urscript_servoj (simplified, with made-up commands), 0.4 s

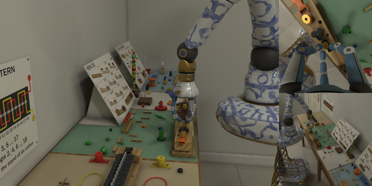R joints -68 30 -55 137 47 34 37, 351 101 100, 0 0 -100, 47 -88 0, 17, tips 0 -17 145, 15 10 146, -14 -1 143. Torso joints 566. Base. Camera 349 1174 503, 15 -95 -27, -99 -16 -1
servoj([-1.1798, 0.5240, -0.9523, 2.3948, 0.8233, 0.5873, 0.6445])
rq_move(225)
set_thumb([0.000, -0.017, 0.145])
set_index([0.015, 0.010, 0.146])
set_middle([-0.014, -0.001, 0.143])
set_torso([0.566])
set_base([0.000, 0.000, 0.0000])

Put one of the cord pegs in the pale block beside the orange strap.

servoj([-1.2150, 0.5039, -0.9956, 2.3886, 0.7787, 0.6122, 0.6809])
rq_move(215)
set_thumb([0.000, -0.020, 0.147])
set_index([0.017, 0.009, 0.147])
set_middle([-0.016, 0.009, 0.147])
set_base([0.000, 0.000, -0.0004])
